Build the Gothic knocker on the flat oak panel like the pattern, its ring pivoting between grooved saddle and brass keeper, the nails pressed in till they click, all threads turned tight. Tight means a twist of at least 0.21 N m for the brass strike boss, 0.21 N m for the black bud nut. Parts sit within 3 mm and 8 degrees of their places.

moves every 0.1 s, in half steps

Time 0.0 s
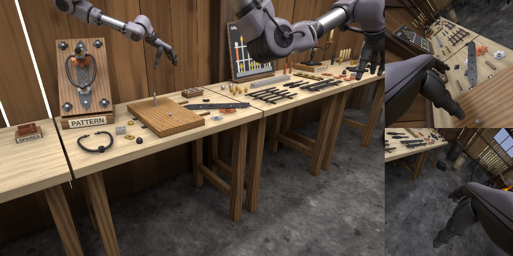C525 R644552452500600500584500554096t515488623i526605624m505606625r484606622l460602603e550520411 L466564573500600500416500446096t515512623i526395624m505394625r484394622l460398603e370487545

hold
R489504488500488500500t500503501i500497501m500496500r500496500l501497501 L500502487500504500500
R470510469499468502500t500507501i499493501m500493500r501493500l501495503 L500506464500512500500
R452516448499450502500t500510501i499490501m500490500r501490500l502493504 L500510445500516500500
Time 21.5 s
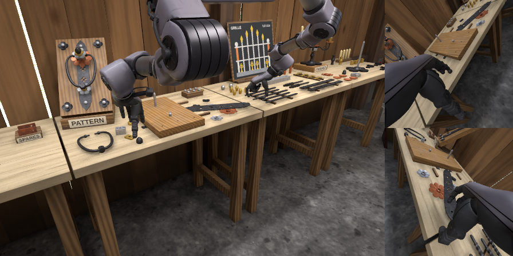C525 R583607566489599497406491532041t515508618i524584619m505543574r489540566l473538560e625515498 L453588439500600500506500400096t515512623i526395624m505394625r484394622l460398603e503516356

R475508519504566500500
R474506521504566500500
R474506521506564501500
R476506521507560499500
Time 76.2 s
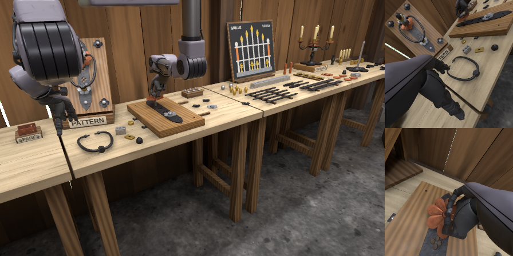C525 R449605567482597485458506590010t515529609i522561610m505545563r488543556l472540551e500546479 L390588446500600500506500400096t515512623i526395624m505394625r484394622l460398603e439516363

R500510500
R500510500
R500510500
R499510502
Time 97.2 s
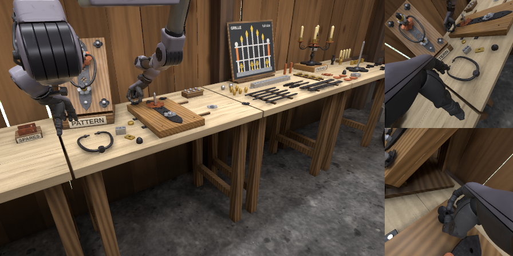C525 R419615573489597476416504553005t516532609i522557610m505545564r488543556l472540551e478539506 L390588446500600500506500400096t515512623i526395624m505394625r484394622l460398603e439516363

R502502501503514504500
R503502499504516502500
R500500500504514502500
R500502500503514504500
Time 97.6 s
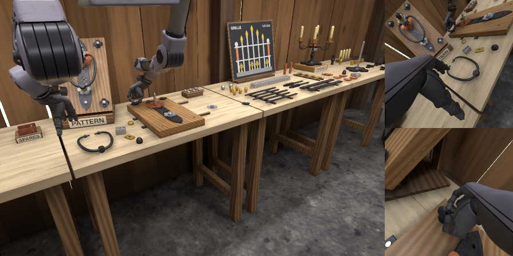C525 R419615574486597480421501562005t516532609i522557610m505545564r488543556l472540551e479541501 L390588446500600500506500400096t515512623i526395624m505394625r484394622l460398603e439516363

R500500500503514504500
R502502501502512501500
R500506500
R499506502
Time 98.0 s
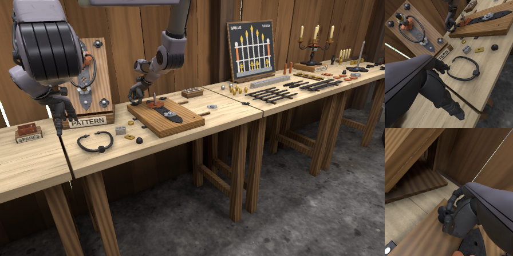C525 R419616574483597482426499568005t516532609i522557610m505545564r488543556l472540551e479542499 L390588446500600500506500400096t515512623i526395624m505394625r484394622l460398603e439516363

R501506503
R502506501
hold
R501502498
hold
Ri500494497
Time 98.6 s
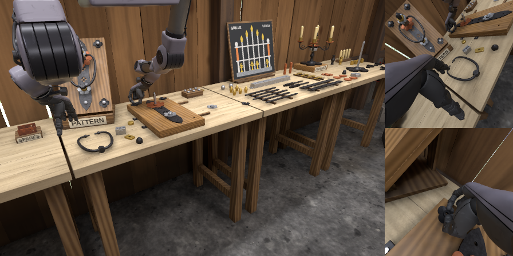C525 R419616574483597482426499567005t516532608i522557610m505545564r488543556l472540551e479541500 L390588446500600500506500400096t515512623i526395624m505394625r484394622l460398603e439516363

Rt500503499i500497498
Rt500501500i500500501
Rt500499500i500501500
hold
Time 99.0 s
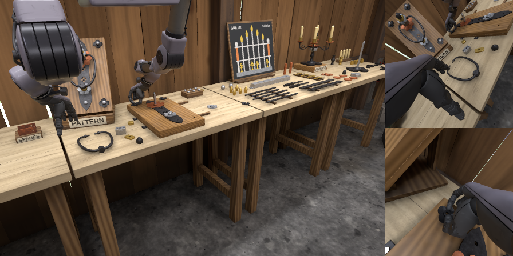C525 R420617574483597482426499567005t516532608i522558610m505545564r488543556l472540551e479541500 L390588446500600500506500400096t515512623i526395624m505394625r484394622l460398603e439516363

R500486500t500499500
R502458501t500499500
R514434503500506500500t500496500i500505500m500499503r500499502l500499502
R534418504500514500500t500495500i501507500m500499505r500498506l500499504
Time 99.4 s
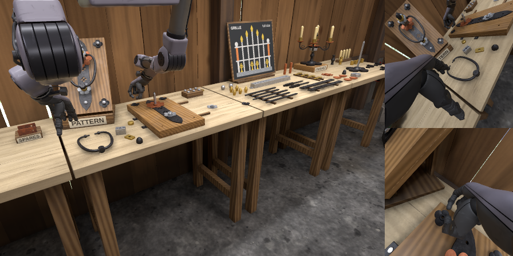C525 R422606574482597483428499570009t516529608i522561610m505544565r488542557l472539552e481543496 L390588446500600500506500400096t515512623i526395624m505394625r484394622l460398603e439516363

R560420505500522500500t500497500m500500506r500497507l501498505
R580436506499530502500m500500506r500498506l500498505
R595450507499536502500m500500505r500499504l500499504
R603466509498538499500m500499504l500500503
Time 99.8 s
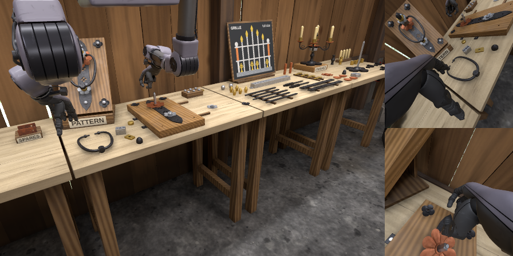C525 R436594575479597487443499582013t516527608i523565610m505544572r489540564l473537557e493546488 L390588446500600500506500400096t515512623i526395624m505394625r484394622l460398603e439516363

R606478511498540499500r500500502
R606486511500542500500l500500501
R607490509500542500500
R606496508500540500500
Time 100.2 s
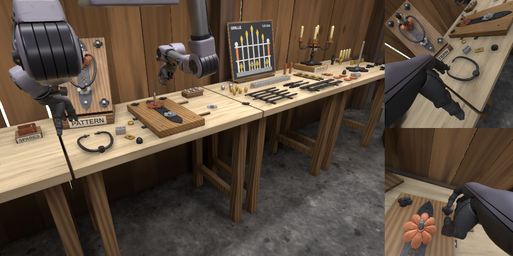C525 R461590578475597494474499596012t516527608i523565610m505543574r489540566l473538559e511546483 L390588446500600500506500400096t515512623i526395624m505394625r484394622l460398603e439516363

R609500510500542500500
R609504510498542499500
R605506510498542499500
R606508511500542500500
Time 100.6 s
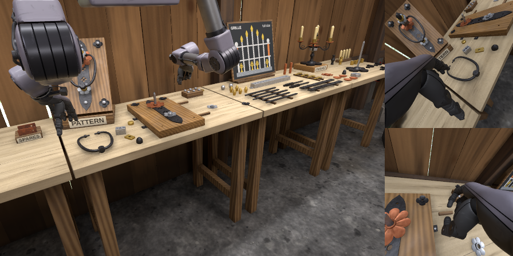C525 R484591580475597501504500600012t516527608i523565610m505543574r489540566l473538559e530541482 L390588446500600500506500400096t515512623i526395624m505394625r484394622l460398603e439516363

R607512509500542500500
R607514509500542500500
R605514510500542500500
R605516510500540500500
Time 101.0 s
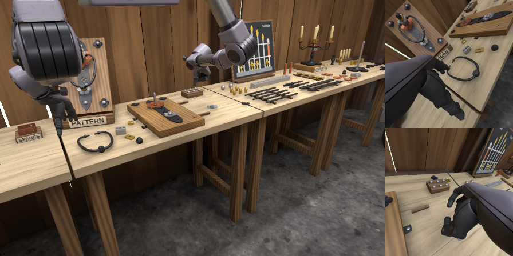C525 R505593582475597507531500595012t516527608i523565610m505543574r489540566l473538559e545534482 L390588446500600500506500400096t515512623i526395624m505394625r484394622l460398603e439516363

R605516510500542500500
R605518510500542500500
R603520509500540500500
R603522509498540499500
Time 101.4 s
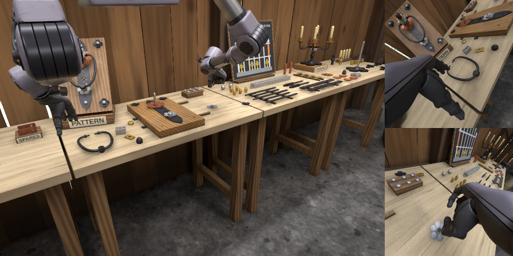C525 R530598585479597515560501580012t516527608i523565610m505543574r489540566l473538559e555526485 L390588446500600500506500400096t515512623i526395624m505394625r484394622l460398603e439516363

R603522509498542499500
R602522511501542498500
R603524509501540498500
R600526510500540500500
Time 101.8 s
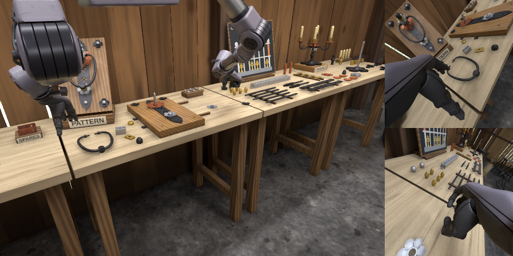C525 R553603587484597520581501558012t516527608i523565610m505543574r489540566l473538559e559522489 L390588446500600500506500400096t515512623i526395624m505394625r484394622l460398603e439516363

R600528510500540500500
R602530511500540500500
R588530508498534499500
R570530508498528499500
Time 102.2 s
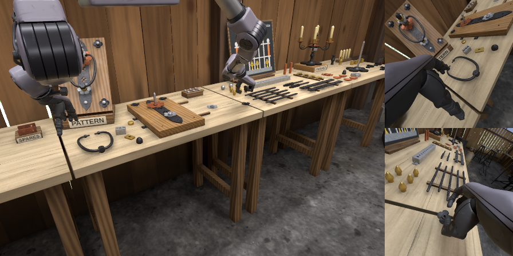C525 R573609589489597523594502534012t516527608i523565610m505543574r489540566l473538559e556523496 L390588446500600500506500400096t515512623i526395624m505394625r484394622l460398603e439516363

R540522504501518498500
R516510499501508498500
hold
hold
hold
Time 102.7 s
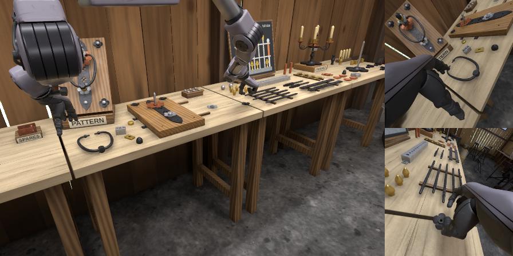C525 R577611589491597524596501528012t516527608i523565610m505543574r489540566l473538559e554525498 L390588446500600500506500400096t515512623i526395624m505394625r484394622l460398603e439516363

R498526504
R497550505
R494554504
R497548501501498498500
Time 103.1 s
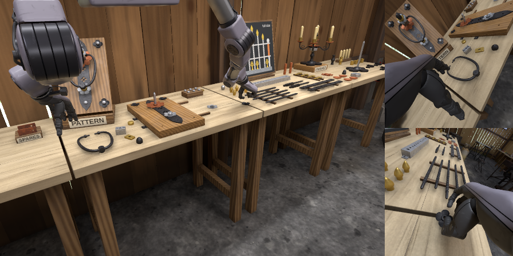C525 R576619590491597524596502528012t516527608i523565610m505543574r489540566l473538559e545530502 L390588446500600500506500400096t515512623i526395624m505394625r484394622l460398603e439516363

R502538501
R500530500t500502500i500498500
R500516500t500505500i500495500
hold
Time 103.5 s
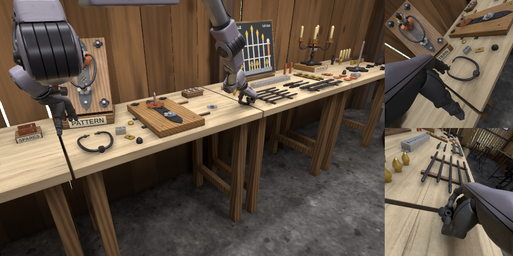C525 R576626590492597524596501529011t516528608i522564610m505543574r489540566l473538559e538532507 L390588446500600500506500400096t515512623i526395624m505394625r484394622l460398603e439516363

Ri500495500
Rt500502500i500495500
Ri500495500
Rt500499500i500498499
